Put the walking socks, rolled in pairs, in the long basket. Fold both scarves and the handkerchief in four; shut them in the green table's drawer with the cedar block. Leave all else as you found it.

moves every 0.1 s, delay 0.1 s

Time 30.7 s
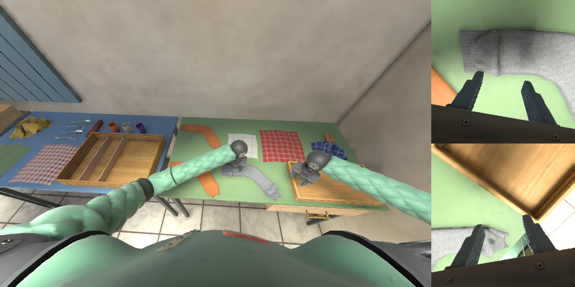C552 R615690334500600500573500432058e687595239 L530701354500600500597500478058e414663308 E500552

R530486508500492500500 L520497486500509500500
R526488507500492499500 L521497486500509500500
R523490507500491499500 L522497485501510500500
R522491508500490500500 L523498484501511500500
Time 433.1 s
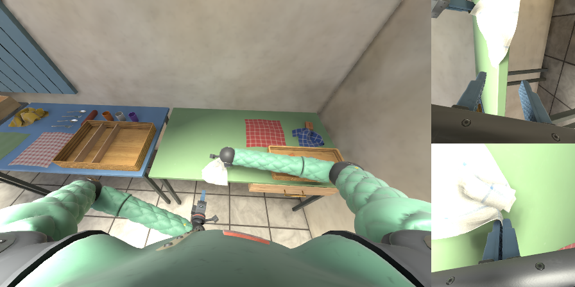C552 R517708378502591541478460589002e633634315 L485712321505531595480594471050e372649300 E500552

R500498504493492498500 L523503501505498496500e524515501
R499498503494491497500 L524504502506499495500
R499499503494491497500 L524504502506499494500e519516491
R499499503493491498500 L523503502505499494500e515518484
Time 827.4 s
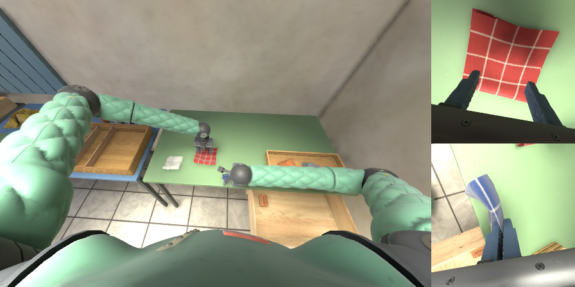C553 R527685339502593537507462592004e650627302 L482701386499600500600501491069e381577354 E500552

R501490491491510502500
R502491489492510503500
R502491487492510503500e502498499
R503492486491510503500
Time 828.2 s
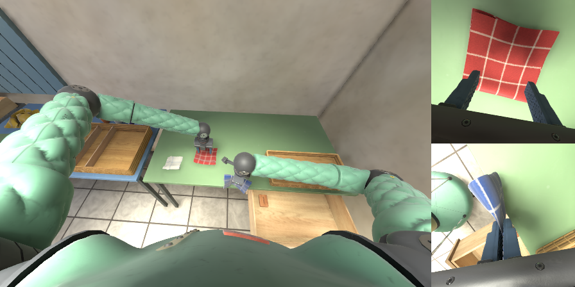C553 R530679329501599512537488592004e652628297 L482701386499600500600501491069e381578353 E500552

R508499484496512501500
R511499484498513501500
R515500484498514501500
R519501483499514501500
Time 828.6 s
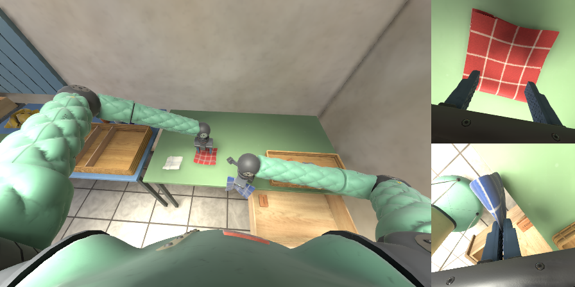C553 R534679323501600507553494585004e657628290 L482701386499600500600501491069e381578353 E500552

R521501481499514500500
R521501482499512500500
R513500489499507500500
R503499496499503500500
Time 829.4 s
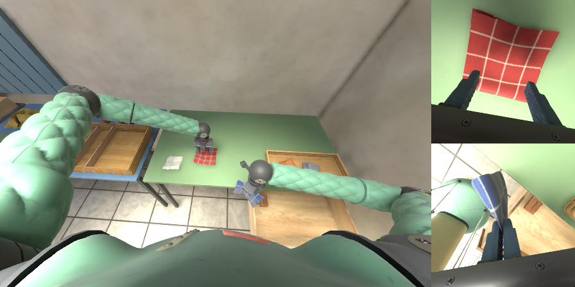C552 R543680316501600504569496572004e664625281 L481701387499600499600501491069e380578354 E500552

R522501484500511501500
R528501481499514501500
R528501482499514501500
R528502484498514500500
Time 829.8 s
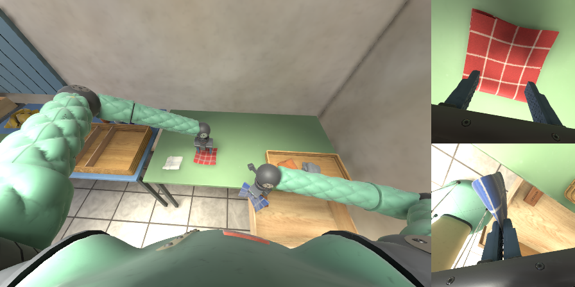C552 R552681310500600503579498561004e673617270 L481701386499600500600501491069e380578354 E500552

R527502487498513500500
R526501490499513500500e519473483
R526502491499512500500
R527503491499510500500 L499499499
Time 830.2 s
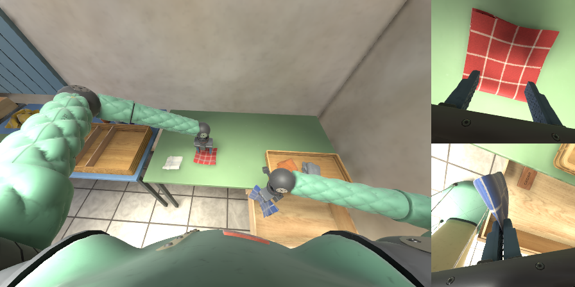C552 R564682306501600501590499544004e681605261 L481701387499600500600501491069e380578354 E500552

R527503492500509500500
R529504493500508500500
R530505494500508500500
R530505494500507500500
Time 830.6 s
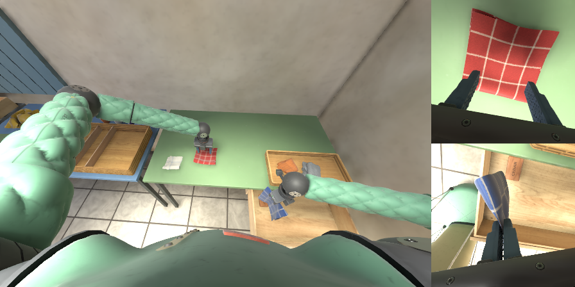C552 R577684303500600500595500532004e688592253 L481701387499600500600501491069e380578354 E500552

R531506495500507500500
R533507495500508500500
R532508495500508500500
R533508495501508500500
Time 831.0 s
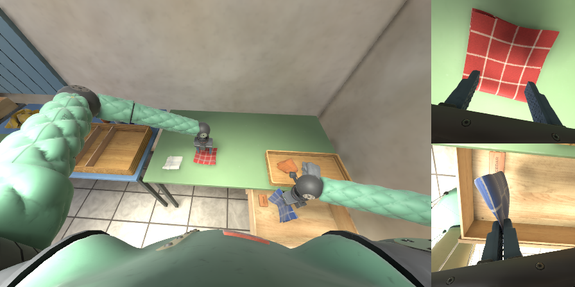C552 R590687301500600500598500521004e692578247 L481701387499600500600501491069e380578354 E500552

R533509495500508500500
R533509495500508500500
R533509496500507499500
R534509495500508499500
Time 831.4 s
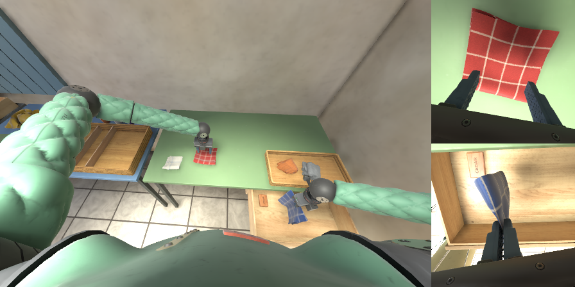C552 R605692300500600500599500510004e694566243 L481701387499600500600501491069e380578354 E500552

R533509496500508500500
R532509496500507500500
R531509496500507500500
R532509497501506499500
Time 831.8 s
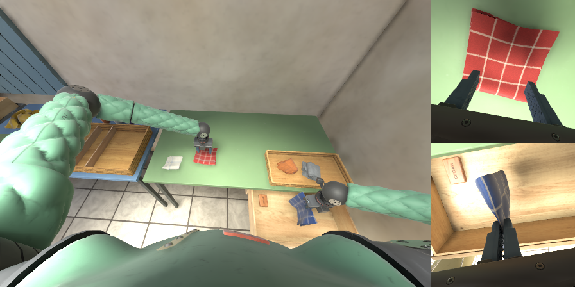C552 R619696298500600500600500499004e695558240 L481701387499600500600501491069e379578354 E500552

R532509497501504498500
R532510496500502496500
R531510496500500496500
R531510496500500496500
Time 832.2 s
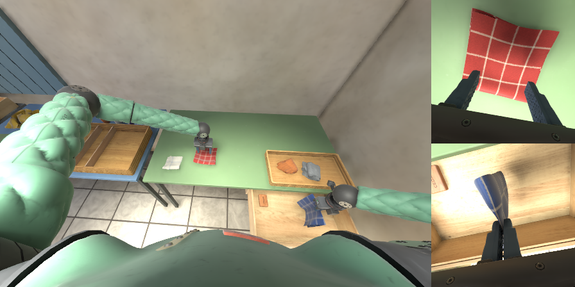C552 R633701297503600500600497494004e695553239 L481701387499600500600501491069e379578354 E500552

R531510497500500496500
R531510497500500496500
R531510497500500497500
R532511497500500497500
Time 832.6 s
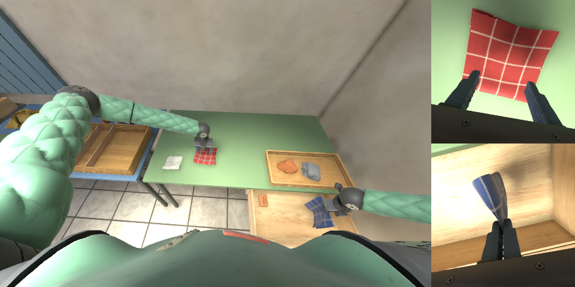C552 R647706296509600500599492495004e695552239 L481701387499600500600501491069e379578354 E500552

R531511497500500496500
R531512497500500496500
R530512497500501496500
R528511498500501496500
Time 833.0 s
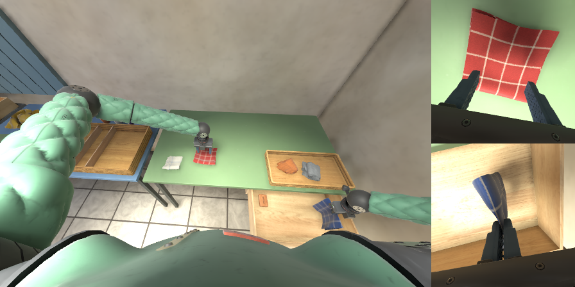C552 R661712296513599500599487495004e695553239 L481701387499600500600501491069e379578354 E500552

R524509498500500497500
R519507498500500498500
R513504498500500498500
R507501499
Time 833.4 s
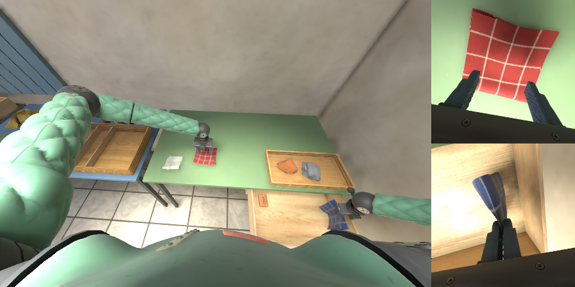C552 R671717295517599499598483494004e695554239 L480701387499600500600501491069e379578354 E500552

R501499499
hold
hold
hold
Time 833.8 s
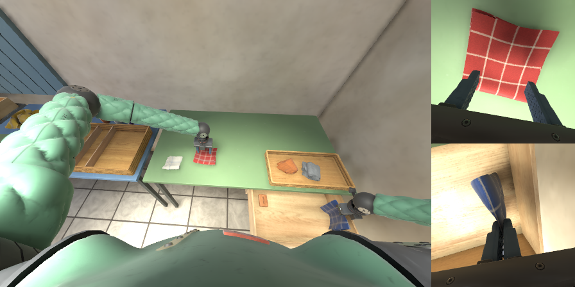C552 R672717295518598499598482494004e695554239 L480701387499600500600501491069e379578354 E500552

hold
hold
hold
hold
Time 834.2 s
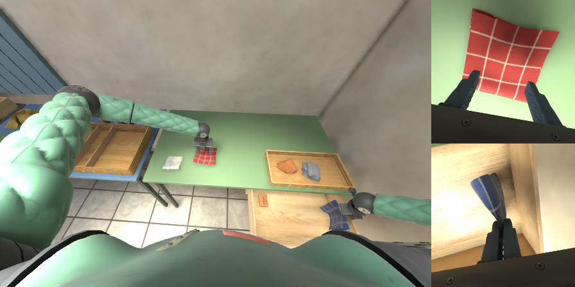C552 R672717295518598499598482494004e695554239 L480701387499600500600501491069e379578354 E500552

hold
hold
hold
R504499498
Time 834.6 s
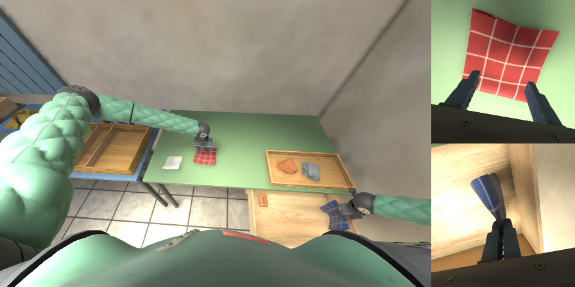C552 R672717295518598499598482494004e695554239 L480701387499600500600501491069e379578354 E500552

R510501498500500499500
R515502498
R517504498500500498500
R517505498
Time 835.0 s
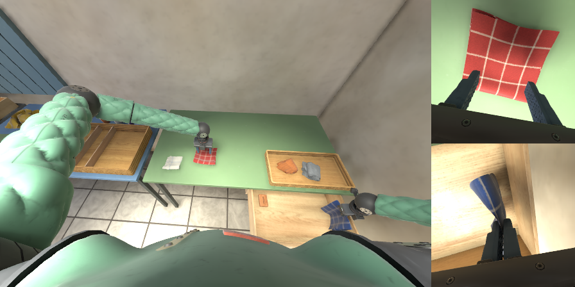C552 R677718295518598499598482494004e695554239 L481701387499600500600501491069e379578354 E500552

R516507498500500498500
R511507498500500498500
R507509498500500497500
R502510498500500496500
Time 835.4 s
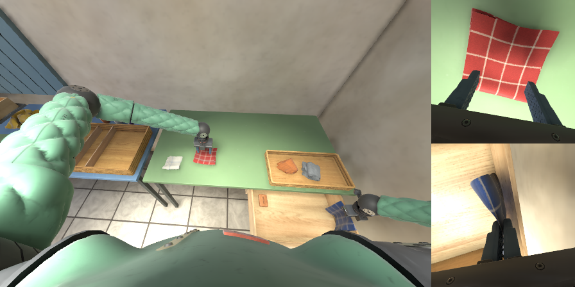C552 R683722294521598499598479495004e695557239 L480701387499600500600501491069e379578354 E500552

R498510499500501495500
R494511500499501493500
R491511500499500492500
R488509500500500493500
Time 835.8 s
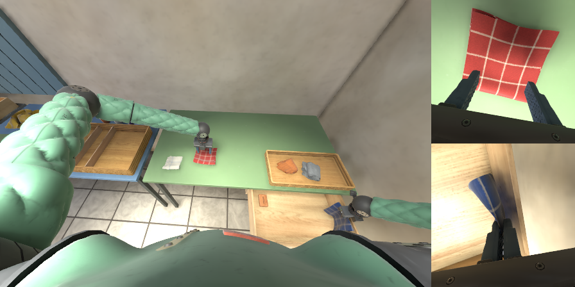C552 R682727294528596498596472494004e694563240 L480701387499600500600501491069e379578354 E500552

R486508500500500495500
R485507500500500495500
R485507499500500495500
R485507499500500496500e496521507
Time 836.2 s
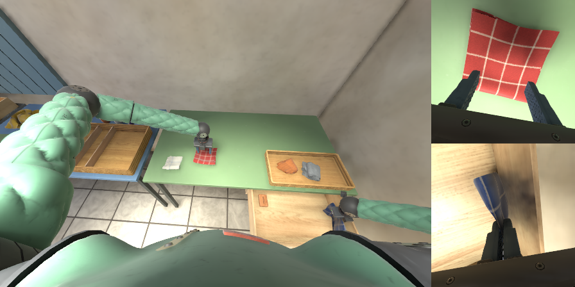C552 R677732295537593498593463495004e693573241 L480701387499600500600501491069e379578354 E500552

R485508500500500496500
R487509501500500496500
R487511499500500496500
R488510499500500496500
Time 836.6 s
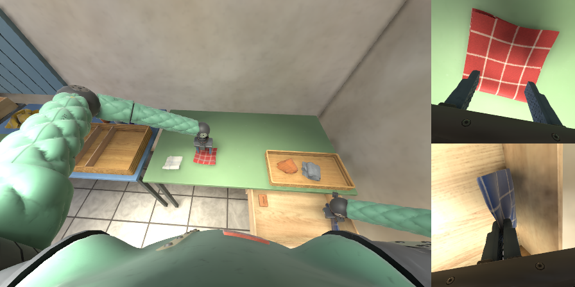C552 R671736295542591497591458495004e691581243 L481701387499600500600501491069e379578354 E500552

R487510499500500496500
R487510500500500496500
R487511500500500497500
R487510500500500497500
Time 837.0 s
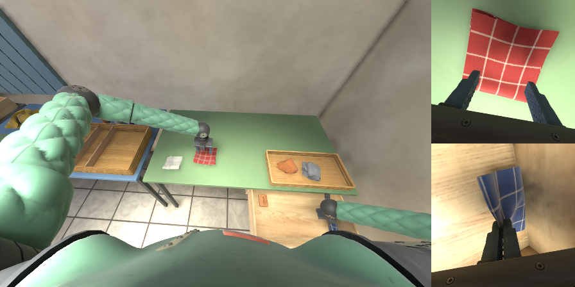C552 R666741295547588497588453495004e689589244 L481701387499600500600501491069e379578354 E500552

R487510500500500497500
R486509500500500497500
R486509500500500497500
R486509500500500497500
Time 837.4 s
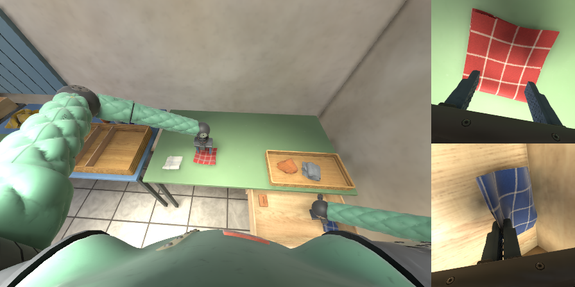C552 R660746296550586497586450495004e686598245 L481701387499600500600501491069e379578354 E500552

R486509499500500497500
R487509500500500496500
R486509500500500496500
R486508500500500496500
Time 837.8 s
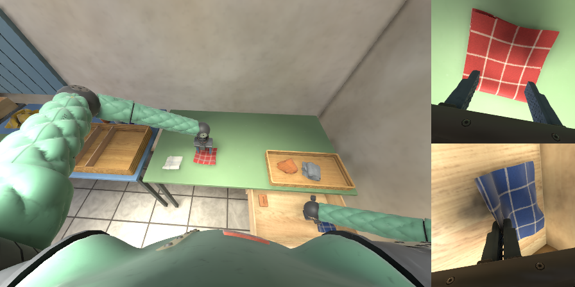C552 R655750296554584497584446495004e683606246 L481701387499600500600501491069e379578354 E500552

R485507500500500497500
R485505500
R486503500500500499500
R489502500
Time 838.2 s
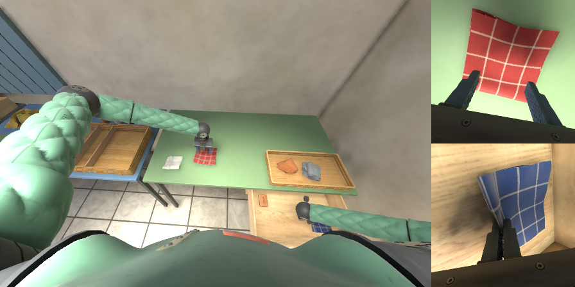C552 R649754296557582497582443496004e680612247 L481701387499600500600501491069e379578354 E500552

R491501500
hold
hold
hold
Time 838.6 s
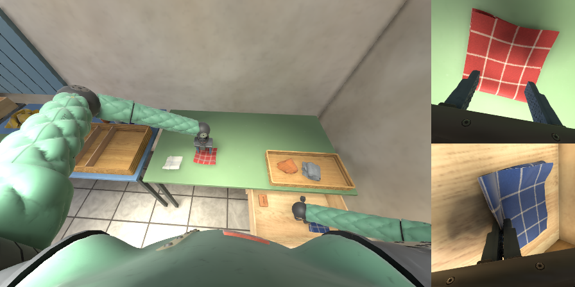C552 R646755296557582497582443496004e679614248 L481701387499600500600501491069e380578354 E500552

R498499499500501497500
R496499499500501493500
R496499499499500491500
R496499500499500491509e489516509
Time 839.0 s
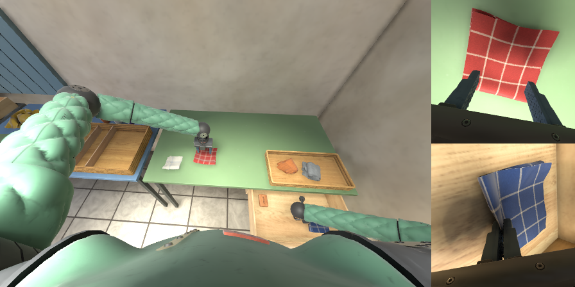C552 R645755296562578496578438495004e677618249 L481701387499600500600501491069e380578354 E500552

R498498500500500492500e491512509
R499497500500500494510
R501497499500500496505
R502496499500500498504
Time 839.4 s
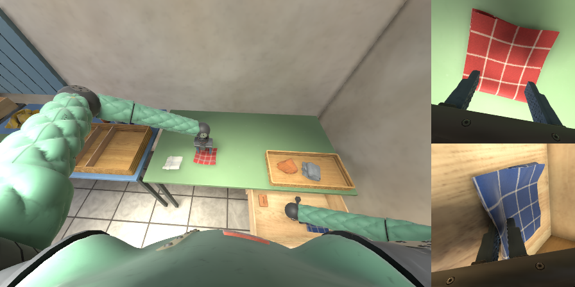C552 R645755297570571496571430496014e675621250 L481701387499600500600501491069e380578354 E500552

R502496499
R502495499500500500514
R501495499
R499495500501500500503
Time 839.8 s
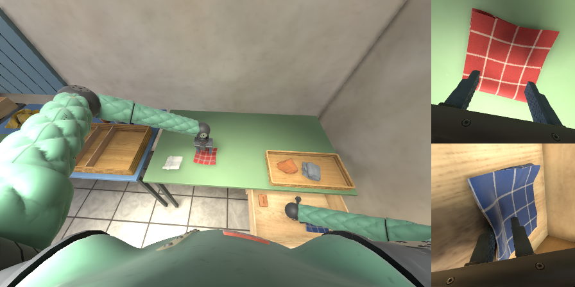C552 R646754296570571495571429496024e675620250 L481701387499600500600501491069e380578354 E500552

R494495500
R489495500500500500500
R486495500500500501500
R487494500500500502500
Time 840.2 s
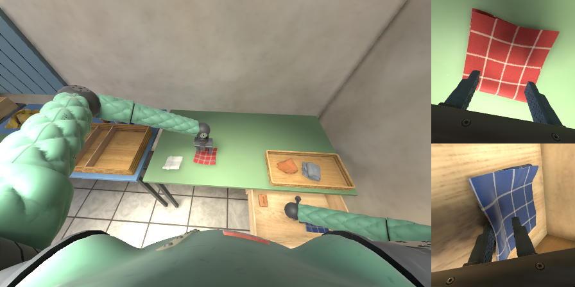C552 R643752297570571496571430496027e675621250 L481701387499600500600501491069e380578354 E500552

R489492499500500503500
R490490500500500504503
R491489500500500504500
R492488500500500504500
